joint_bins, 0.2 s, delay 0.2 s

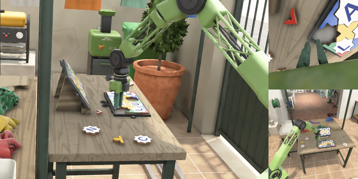R joints 0 47 91 0 42 -7, 940 0 40, 0 0 -100, 13 -99 0, 20. Torso joints 617. Base. Camera -201 1450 699, 56 -77 -29, -79 -61 9

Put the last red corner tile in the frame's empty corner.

125 136 111 129 138 146 48 128 128 128 128
